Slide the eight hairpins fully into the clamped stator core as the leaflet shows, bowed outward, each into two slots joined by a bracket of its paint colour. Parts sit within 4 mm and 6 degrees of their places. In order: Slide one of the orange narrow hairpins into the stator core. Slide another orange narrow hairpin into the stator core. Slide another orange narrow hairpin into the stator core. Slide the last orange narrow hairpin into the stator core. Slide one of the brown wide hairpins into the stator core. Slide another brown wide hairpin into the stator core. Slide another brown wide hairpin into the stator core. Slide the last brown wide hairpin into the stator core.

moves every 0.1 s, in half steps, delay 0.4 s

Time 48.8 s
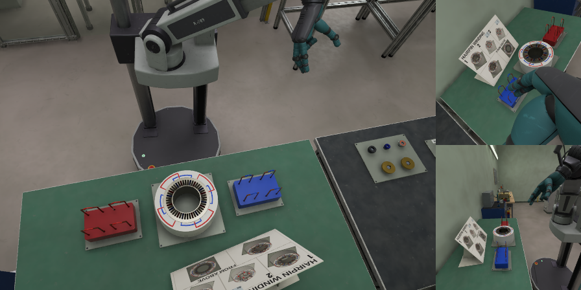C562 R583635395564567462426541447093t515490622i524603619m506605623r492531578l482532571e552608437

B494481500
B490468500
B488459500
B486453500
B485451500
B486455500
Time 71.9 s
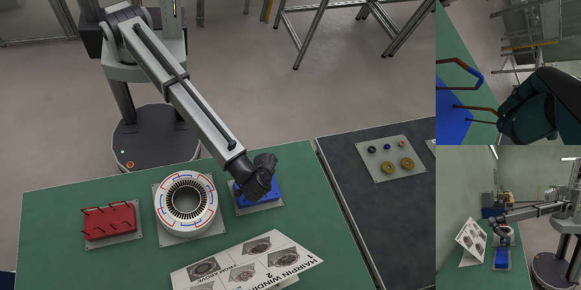C562 R566730347559580510486498599001t515538622i523554621m507554623r491529572l484530562e528688335

Rt500495500m500507500
Rt500499500i501504501r500501503
Rr500501503l500501503
hold
Rl500501503
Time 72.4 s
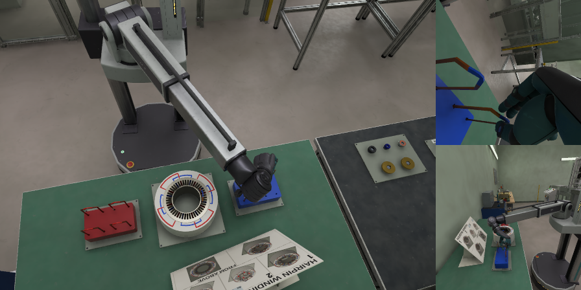C562 R566730347559580510486498599015t515532622i523561623m507562623r492530575l483530565e528688335

Rl499501503
R500500500l500501502
R500502500l500501502
R500502498
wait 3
Rt500504500i500495499m499497500
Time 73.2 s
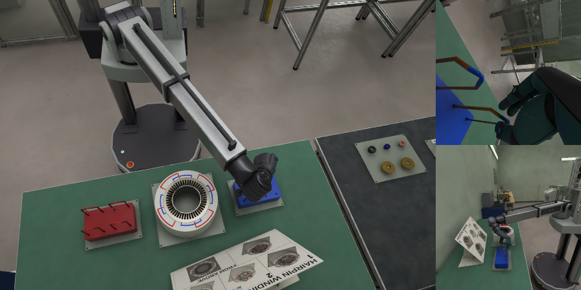C562 R566730347559580510486498599016t515532622i524563623m507563623r492531578l482532570e529689335

Rt500505500i500494499m499495500
Rt500505500
Rt500504500i500496499m500495500
Rt500504500i500495499m500495500
Rt500504500m500495500
Rt500499500i500498500m500495500
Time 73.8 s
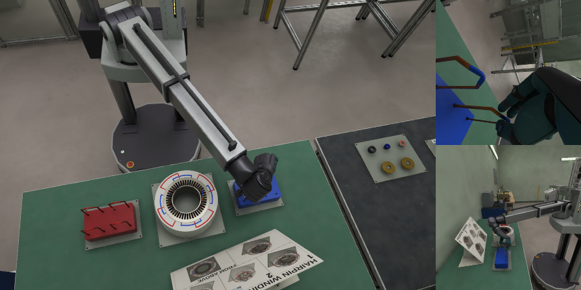C562 R566730347559580510486498599006t515537622i524558622m506559623r492531578l482532570e529689335

Rt501507497i499498499m500498498r500500499l500500499
Rt502515494i498495499m500496497r500499496l501499497
Rt503520491i498493498m500494496l502499496
Rt502517492i498492497m499492496r500499496l502499496
Ri498491497m499491496r500499496l502499496
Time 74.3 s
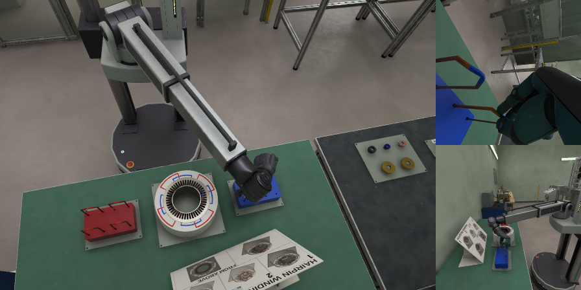C562 R566730347559580510486498599001t515538622i524554621m506554623r492531578l482532570e529689335

Rt502516493r500499496l501499496
Rr500499496l501499496
Rr500499496l501500497
Rl501500502
hold
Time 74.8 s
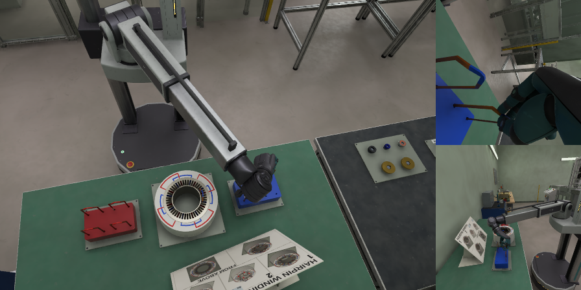C562 R566730347559580510486498599000t515541621i523554621m506554623r492530572l484530563e529689335

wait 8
R498476500
R498452500
R498430500
R498414498500502498500
R498402500500514498500
R498398502500528500500
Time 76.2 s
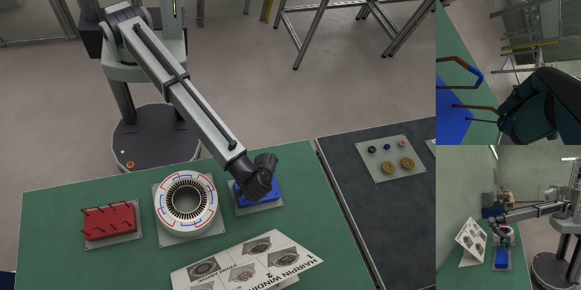C562 R566727347559580510486498599000t515540622i523553621m506554622r492529571l484530562e529684335

R498412502500544500500
R496430504500554498500
R486444503500558498500
R474452503500558498500
R460466502500558498500
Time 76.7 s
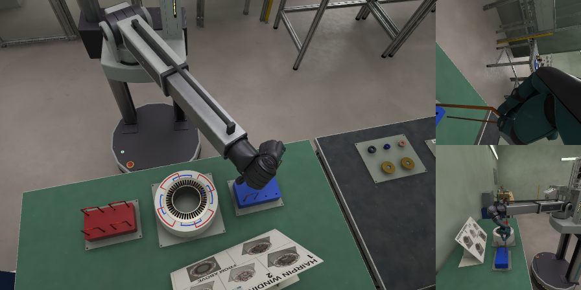C562 R566703347560580501501499600000t515540622i523553621m506554623r492529571l484530562e523663341

R448478501498558500500
R444492499498558500500
R442496499498558500500
R442500499498558500500
R444500499500558500500
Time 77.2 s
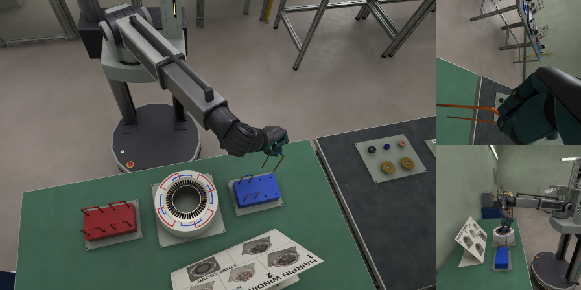C562 R560690347552580470552498586000t515540622i523553621m506554623r492529571l484530562e506654359

R444500499500558500500
R446500497498558500500
R446500495498558500500
R446500495498558500500
R446500495498558502500
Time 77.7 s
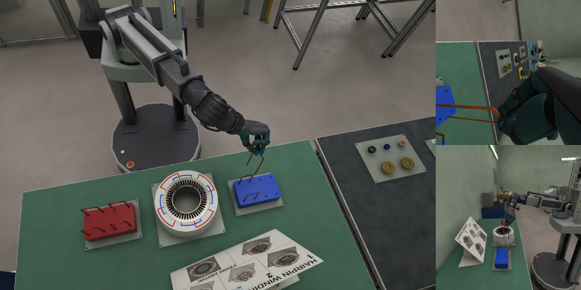C562 R544689347529580448588498547000t515540622i523553621m506554623r492529571l484530562e492655379

R448498493498560502500
R448498491498560502500
R448500493498558502500
R446500493500558502500
R446500493500558502500
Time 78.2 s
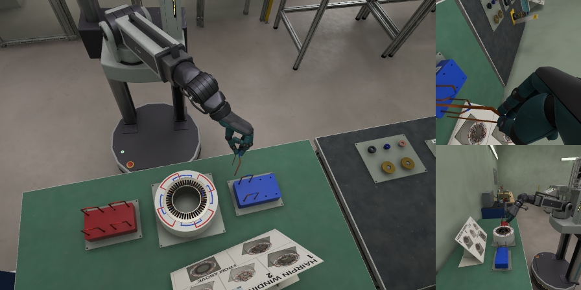C562 R529689346498580440600498494000t515540622i523553621m506554623r492529571l484530562e487655394

R444500491498558502500
R444500491498560502500
R444500491500558504500
R442500491500560504500
R442500491500560502500
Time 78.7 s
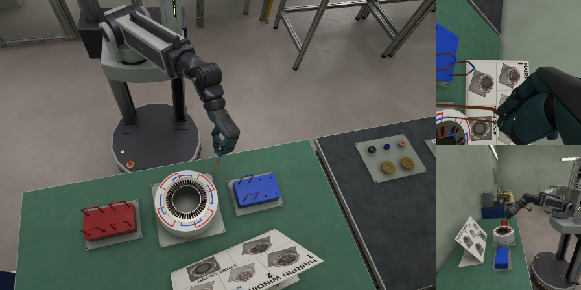C562 R513689345468580449582497444000t515540622i523553621m506554623r492529571l484530562e490655401

R442504493500558502500
R444516493502550504500
R450530493502542504500
R466538494500528502500
R482536495500514502500
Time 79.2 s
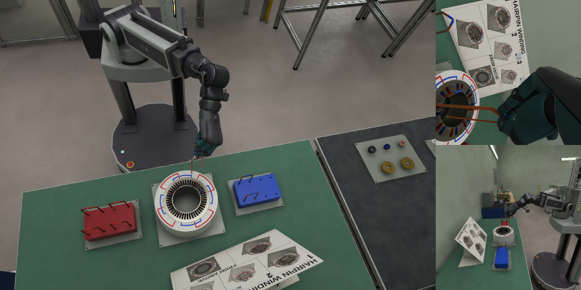C562 R498689344446580473541497409000t515540622i523553621m506554623r492529571l484530562e494655398

R492524498502506502500
hold
hold
hold
R503506486498500500500
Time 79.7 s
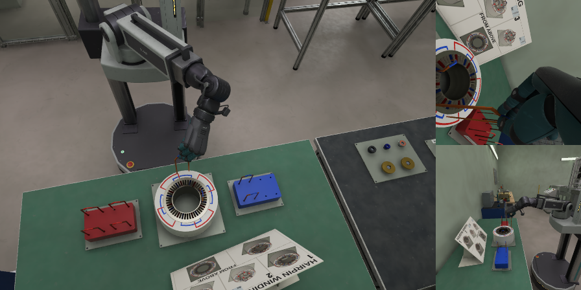C562 R488697344440579489515498401000t515540622i523553621m506554623r492529571l484530562e495662394

R507510474
R508514468498502500500
R508514470496502500500
R505510474
R503508480
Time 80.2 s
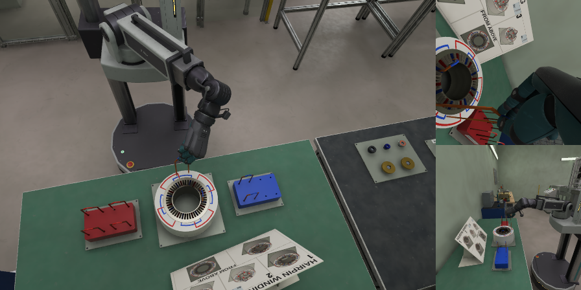C562 R489699341440579489515497401000t515540622i523553621m506554623r492529571l484530562e496663392

hold
hold
hold
R496500496498502500500
R494502494
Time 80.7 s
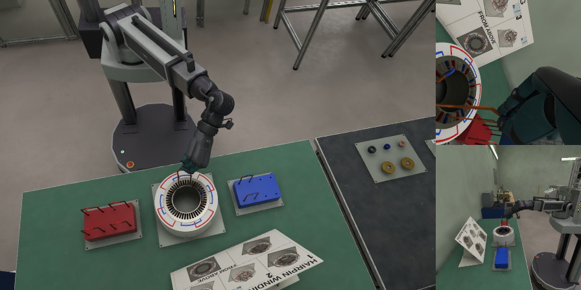C562 R491701336440579488514496401000t515540622i523553621m506554623r492529571l484530562e499665388

R492506494
R492508494
R494508496
R496506498
R498506498
R498508498
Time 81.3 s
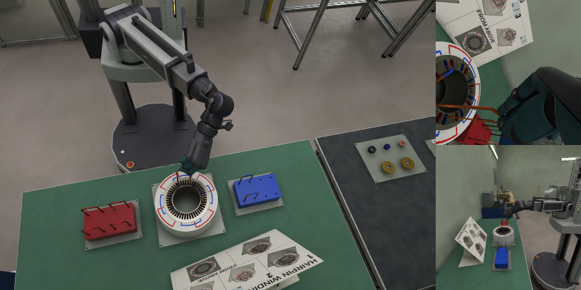C562 R490702335439579488513495401000t515540622i523553621m506554623r492529571l484530562e498667387

R498508498
hold
hold
hold
R498516498
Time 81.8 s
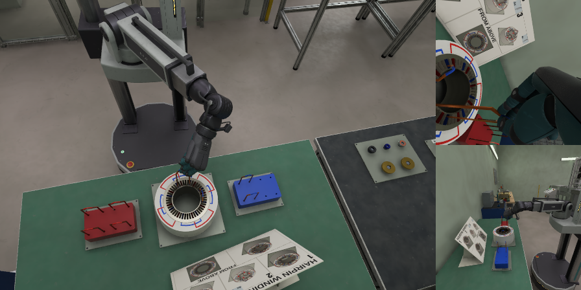C562 R490704335439579488513495401000t515540622i523553621m506554623r492529571l484530562e498668387

R498536498
R498554498
R500562498500500498500
R498564500
R498562500
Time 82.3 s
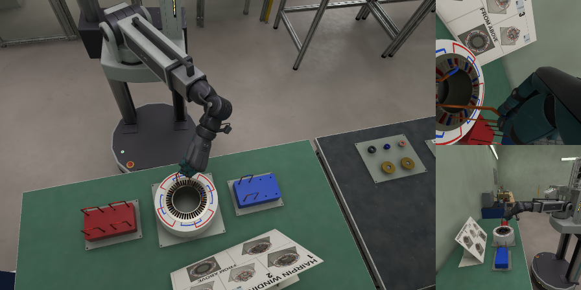C562 R490708335439579488513495401000t515540622i523553621m506554623r492529571l484530562e498671387

R498554500
R498544498
R498532498
R498524498
R500512498
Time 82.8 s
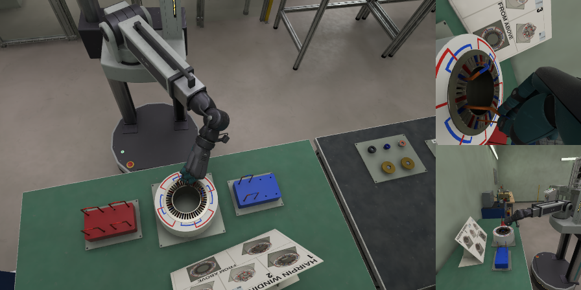C562 R490725335440579488513495401000t515540622i523553621m506554623r492529571l484530562e498685387

hold
R498500500
hold
Rt502513495i499494498m499494497l500500502
R498502498t501504498i500498499m500498499r500500499l500500501
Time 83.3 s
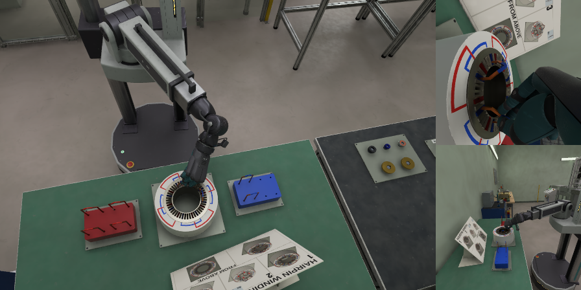C562 R490730335440579488513495401000t515540622i523553621m506554623r492529571l484530562e498689387

Rt500499500i500501500m500501500r500500501l501500500
Rr499500500l501500500
Ri499501500m500501500r500500499
Rt500499500m500501500r500500499
R498496498t500497500i500503501m500503500
R498480498t500493500i500507502m500506500r500501502l500500502
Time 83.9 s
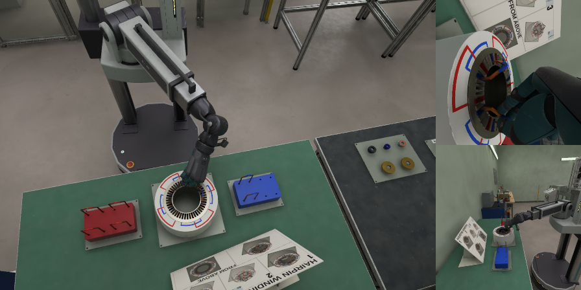C562 R490730335440579488513495401001t515538622i524554621m506555623r492529571l484529562e498689387

R500464498t500491500i500510502m500509500r500501503l499501504
R506446498501500490500t500490500i500511501m500510500r499502504
R514438501503500480500t500492500i500509500m500509500r499501503l499502506
R528444501506500464500i500506500r499501503
R544462502507500450500l500502504
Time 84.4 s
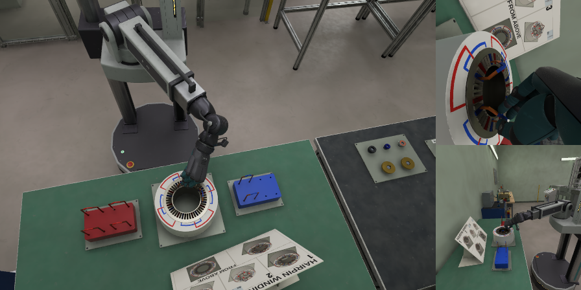C562 R490727335440579488513495401012t515534622i523560622m506561623r492529572l484529563e498686388

R554478505507500442500r500500501l500501502
R556490505507500442500
R558498505509498440500l500501501
R558502505509498440500l500501501
R558502505509498442500
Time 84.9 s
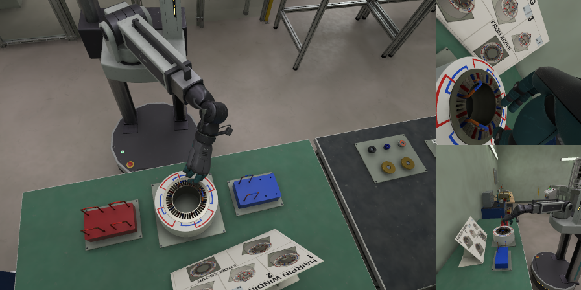C562 R499715336466594491511495401032t515524622i523571623m507571623r491531578l482532569e493671387

R558504505509498440500
R558510505509498440500
R558514505509498442500
R556520505509496444500
R550524505509496448500
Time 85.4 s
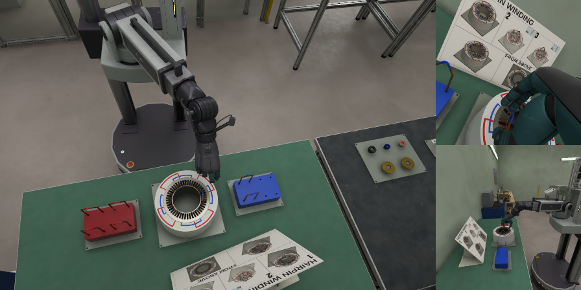C562 R517714338518598499511497401032t515524622i523571623m507571623r491531578l482532570e486671386

R538526502506500464500
R528526501503500480500
R514516501
R502506498
hold
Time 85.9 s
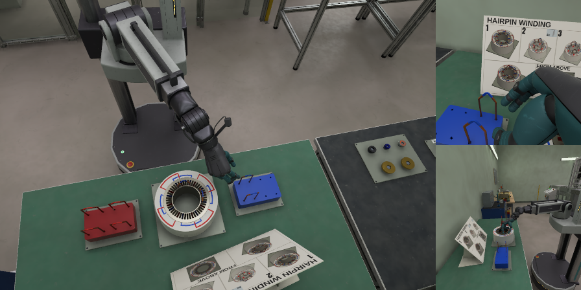C562 R534718340562578507513499401032t515524622i523571623m507571623r491531578l482532570e483684385

hold
hold
hold
R506516498500500498500t500504500i500494500m500496500
R514532499t500505500i500493500m500495500
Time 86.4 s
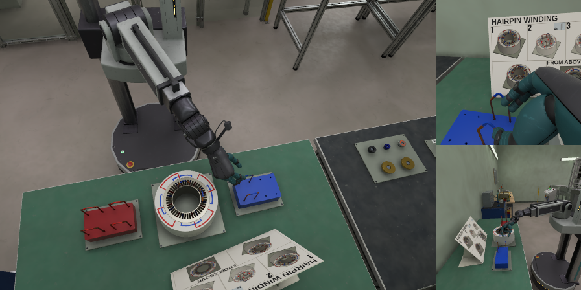C562 R537721341566575508513499401032t515524622i523571623m507571623r491531578l482532570e484686385

R518538499t500505500i500492499m500495500
R520536501t500505500i500492499m500495500
R518528501t500504500m500495500
R514520501t500504500m500495500
R506510498t500504500i500497500m500495500
Rt500505500i500496499m500495500
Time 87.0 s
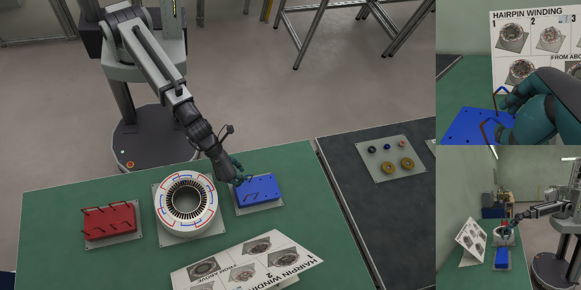C562 R541728341567574508513499401019t515530622i523562623m506565623r491531578l482532570e487692385

Rt500505500i500496499m500494500
Rt500505500i500496499m500494500
Rt500505500m500494500
Rt500505500i500497499
Rt501506497i500498499m499497498r500500499
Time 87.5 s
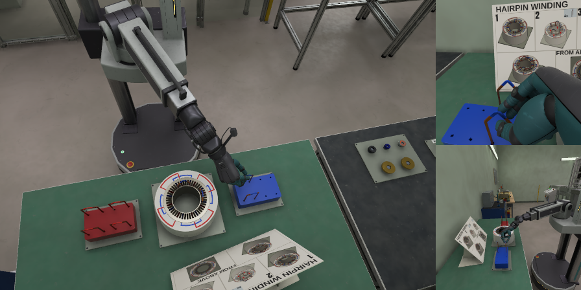C562 R543731341567574507513499401005t515537622i523556621m506557623r491531578l482532570e489695385

Rt502513494i499496499m499494496r500499496l501499497
Rt502518491i498493498m499491495l502499496
Rt502516492i498492497r500499496
Rt502517493i498491497m499490495r500499496l502500496
Rr500499496l501499496
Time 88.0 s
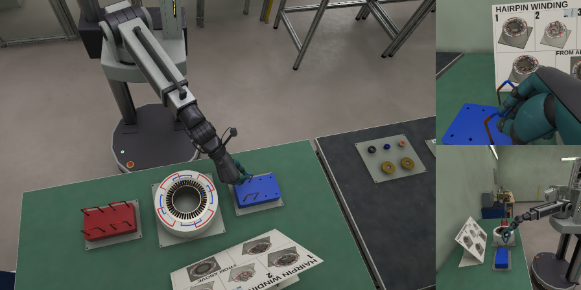C562 R543731341567574508513499401000t515540622i524554621m506553623r491531577l482532569e489695385

Rr500499496l501499496
Ri498493497r500499496l501499496
Rt502518492m499492496r500499496
Rr500499496l500500498
Rr500500496l501500503
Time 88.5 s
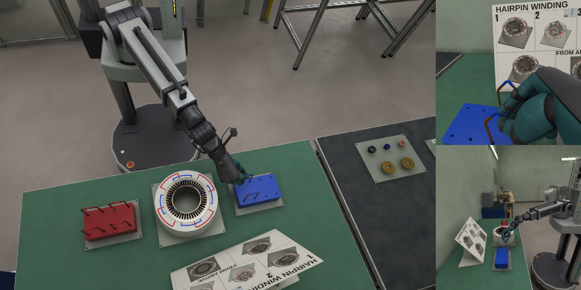C562 R543731341567574508513499401000t515540622i523552620m506552623r492529571l484530562e489695385

Rr500500497l501500503
hold
Rl501500503
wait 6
R500478498
R500452498
R498430498
R498418498
R498404498
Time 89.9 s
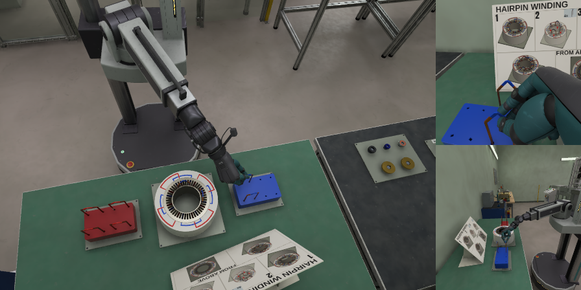C562 R543729341567574508513499401000t515540622i523553621m505552623r492528569l484530561e489693385

R498396498502500498500
R490394491
R479404481
R454432460500500500500
R431464440
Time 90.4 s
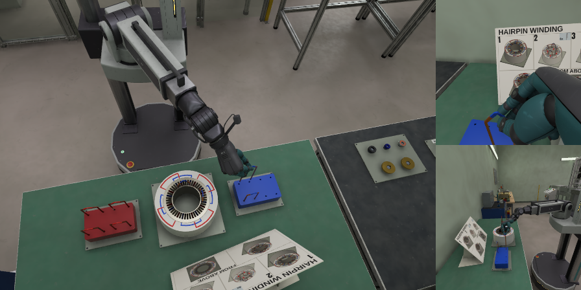C562 R543706341567574508512499401000t515540622i523553621m505552623r492528569l484530561e489674385

R417488432
R414498429
R416500429
R414500427502502500500
R414500429
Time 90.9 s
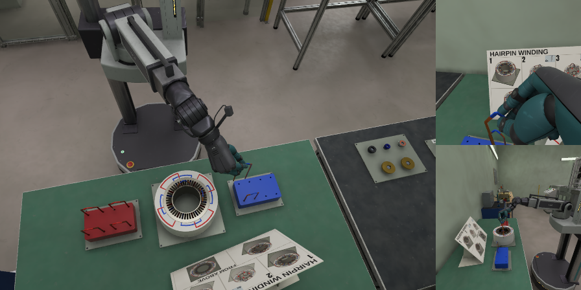C562 R530691330567574508513499401000t515540622i523553621m505552623r492528569l484530561e479662375

R415502431
R421502436
R427502440
R439512451
R452526461
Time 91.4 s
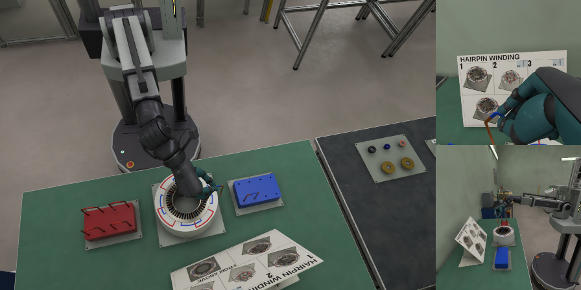C562 R507691312567574508512500401000t515540622i523553621m505552623r492528569l484530561e461661358

R473536477
R487536489
R494522496
hold
hold
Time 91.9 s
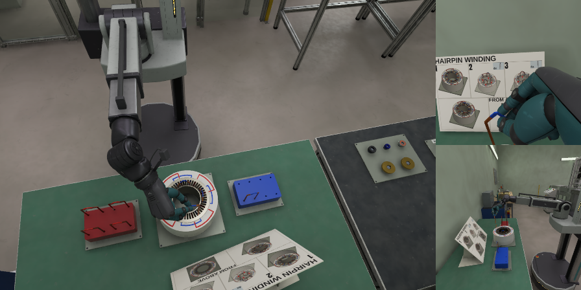C562 R493696300567574508512500401000t515540622i523553620m505552623r492528569l484530561e449665347

hold
R493506516
R490512532500500498500
R488512533
R491510526500498498500
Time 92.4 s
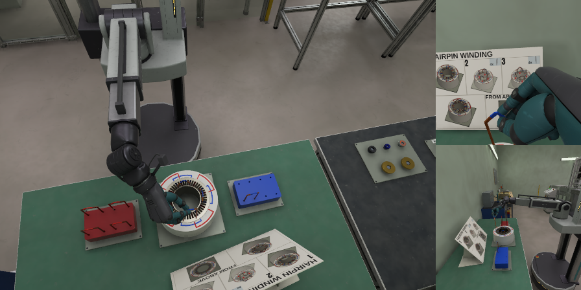C562 R492698300567574508512500401000t515540622i523553620m505552623r492528569l484530561e449668347

R493506514
hold
hold
hold
hold
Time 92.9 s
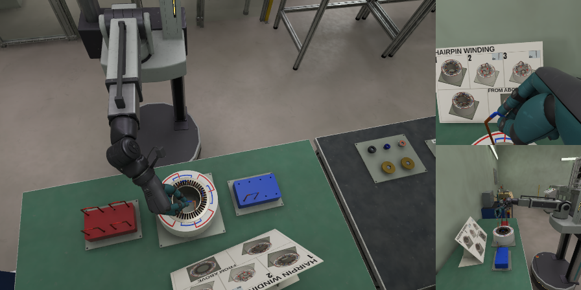C562 R490701307568573508512499401000t515540622i523553621m505552623r492528569l484530561e447671354

hold
R500502498
R502504498498500500500
R502508498
R500510498
R500510498
R498508498
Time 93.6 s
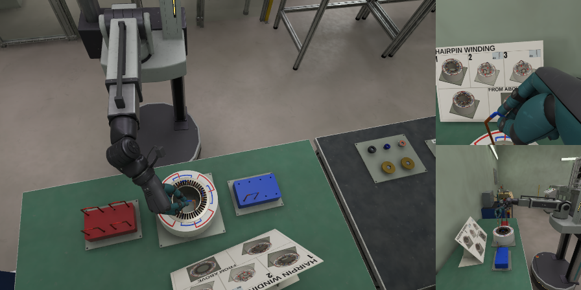C562 R491702307567573508513499401000t515540622i523553620m505552623r492528569l484530561e447671354

R498508498
R498506498
hold
hold
R498518500
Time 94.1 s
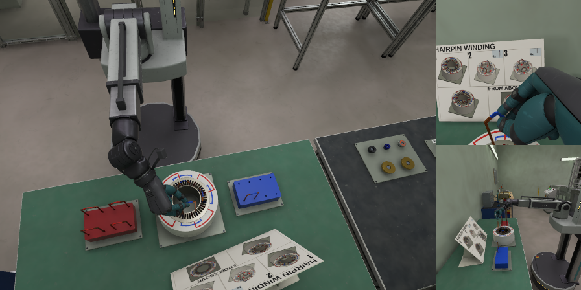C562 R491704306567573508513499401000t515540622i523553621m505552623r492528569l484530561e447673354

R498538500
R498554498
R498562498
R498564500
R498562500
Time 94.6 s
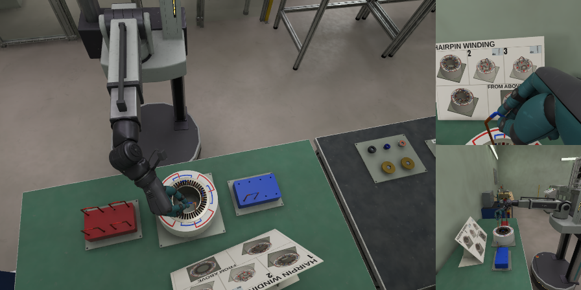C562 R491708306568573508513499401000t515540622i523553621m505552623r492528569l484530561e447677354

R498554500
R498544500
R498534500
R498522498
R496512498
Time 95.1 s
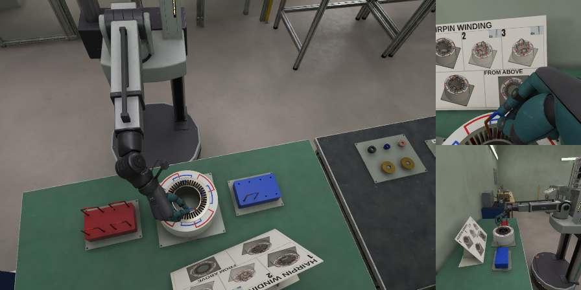C562 R491725306568573508513499401000t515540622i523553621m505552623r492528569l484530561e447690354

hold
hold
R498500500
Rt502514494i499495498m500494497r500500498l500500502
Rt501505498i500498499m500498499r500500499l500500501
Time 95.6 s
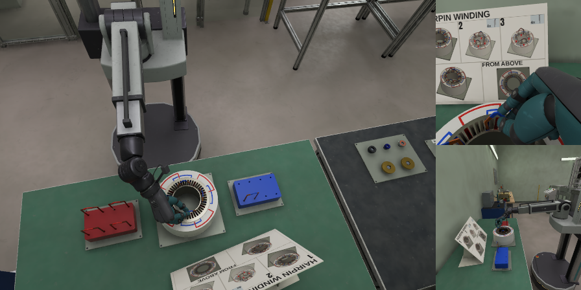C562 R491730306568573508513499401000t515540622i523553621m505552623r492528569l484530561e447695354

R498502498t500499500i500501500m500501500r499500500l501500500
Rr499500500l501500500
Rt500499500r500500499
R498498500i500501501m500501500r500500499
R498494500t500497500i500503501m500503500
R498482498t500494500i500506502m500508500r500501502l500500502
R498468498t500491500i500509502m500511500r500502505l499502506
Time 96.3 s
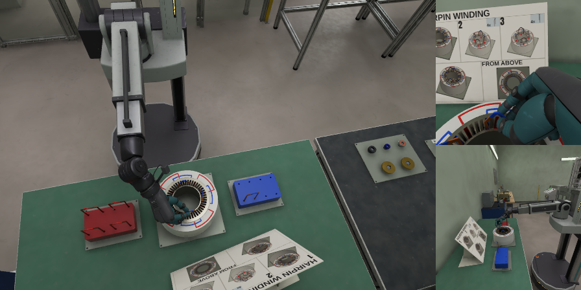C562 R491730306567573508513499401001t515538622i523554621m505554623r492528569l484529560e447695354

R504454500t500490500i500511501m501512500
R514442503t500491500i500510501m501510500r499502504l500501504
R539446512t501495500i501506500r499501503l500501502
R569458522l500501502
R593476531i500501499r500500502l500501502
